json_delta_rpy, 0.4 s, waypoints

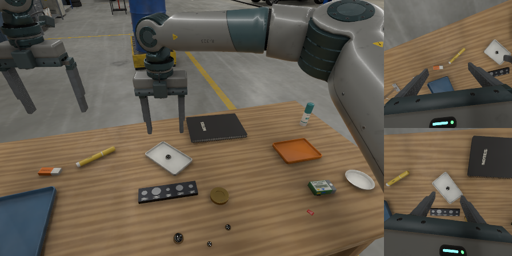R 630 45 126, 0 0 -100, 0 -100 0, 80. L 643 331 198, 0 0 -100, 0 -100 0, 128. Camera 143 -3 488, 80 -5 -60, -6 -100 0

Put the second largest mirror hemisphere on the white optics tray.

{"right": {"position": {"x": 0.2, "y": -0.2, "z": 1.9}}, "left": {"position": {"x": 0.1, "y": 0.0, "z": 0.1}, "rotation": {"roll": 0.1, "pitch": -0.1, "yaw": 0.0}}}
